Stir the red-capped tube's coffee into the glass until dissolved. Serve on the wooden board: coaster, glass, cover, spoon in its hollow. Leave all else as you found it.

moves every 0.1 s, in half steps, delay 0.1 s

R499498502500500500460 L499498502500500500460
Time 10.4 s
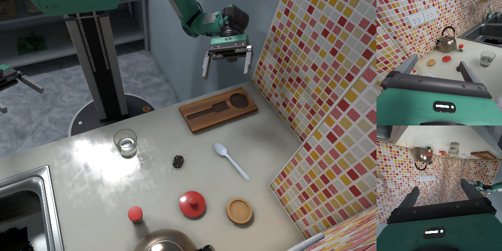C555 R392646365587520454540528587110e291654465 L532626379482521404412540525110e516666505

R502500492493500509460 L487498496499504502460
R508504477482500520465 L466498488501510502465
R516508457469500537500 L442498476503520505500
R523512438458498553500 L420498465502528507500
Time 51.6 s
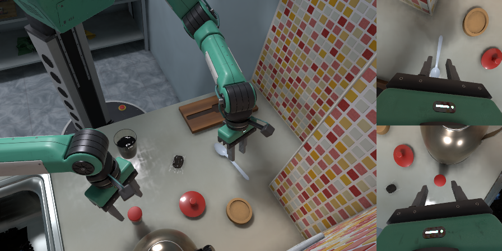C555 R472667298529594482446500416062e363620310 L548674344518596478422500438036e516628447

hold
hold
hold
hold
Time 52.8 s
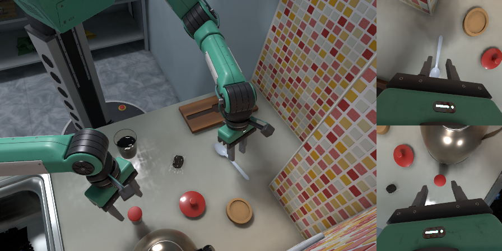C555 R472667298529594482446500416062e363620310 L548674344518596478422500438036e516628447

L507540496
L510554493
L509556490500500500493
L508544494e486486475
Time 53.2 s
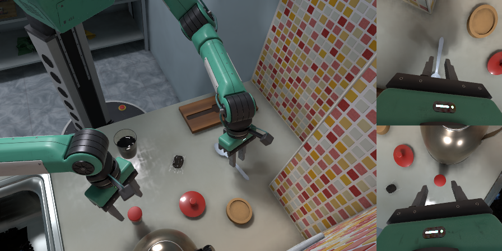C555 R472667298529594482446500416062e363620310 L551685342517596478422500438022e513628443

L505526497e492486485
L503508503e496490491
hold
hold
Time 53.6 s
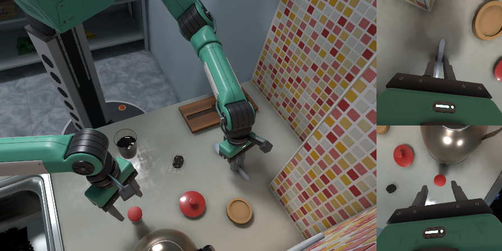C555 R472667298529594482446500416062e363620310 L551689341518596478422500438022e512626441

L499498502500498500493
hold
hold
L499498504498500499494
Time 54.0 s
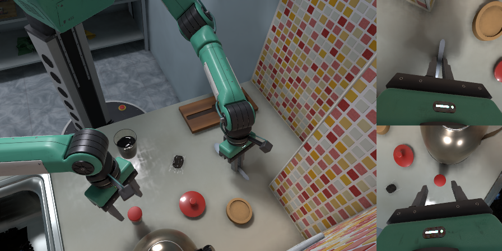C555 R472667298529594482446500416062e363620310 L551689341518596479422500437015e512626441

hold
L499498504500500500497
hold
L499498504500500500497
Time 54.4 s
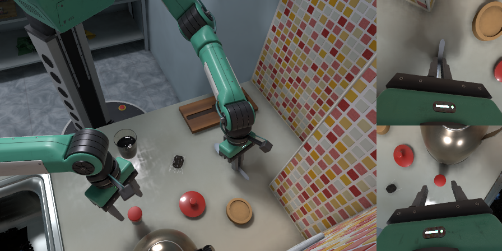C555 R472667298529594482446500416062e363620310 L551689341518596478422500437010e512626441

L499498504500500500497
L499498504500500500497
L499498504500500500497
hold
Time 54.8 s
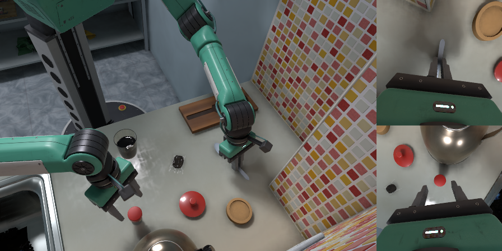C555 R472667298529594482446500416062e363620310 L551689341518596478422500437010e512626441

hold
hold
L499498504500500500497
hold
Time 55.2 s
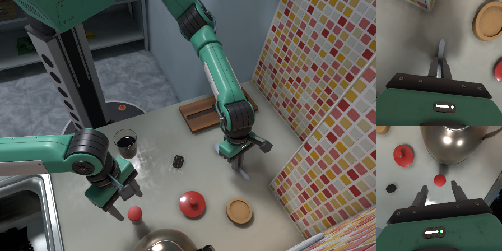C555 R472667298529594482446500416062e363620310 L551689341518596478422500437010e512626441

hold
hold
hold
hold
